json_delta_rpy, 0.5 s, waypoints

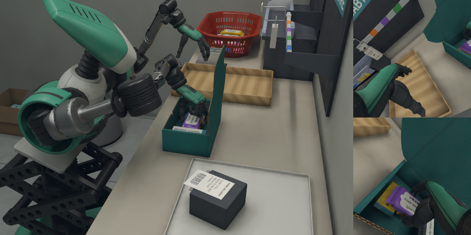R 472 118 831, -1 -16 -99, 100 0 -1, 64, tips 15 7 125, 24 86 126, 6 86 126, -10 40 66, -21 39 59. L 400 421 953, 0 0 -100, -100 0 0, 96, tips 15 12 123, 21 -106 124, 4 -106 125, -13 -107 122, -28 -104 102. Base. Camera 699 -1048 1521, -21 84 -50, 97 24 0

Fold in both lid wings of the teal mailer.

{"right": {"position": {"x": 0.7, "y": -0.3, "z": 73.6}, "thumb": {"thumb_x": 0.0, "thumb_y": -0.2, "thumb_z": -0.7}, "index": {"index_x": 0.0, "index_y": -0.2, "index_z": 0.1}, "middle": {"middle_x": 0.0, "middle_y": -0.1, "middle_z": 0.1}, "ring": {"ring_x": -0.1, "ring_y": 0.0, "ring_z": -0.5}, "little": {"little_x": 0.3, "little_y": 0.0, "little_z": 0.0}}, "left": {"position": {"x": 0.2, "y": -0.1, "z": 0.1}}, "base": {"forward": 0.0, "left": -0.2, "turn_left": 0.0}}
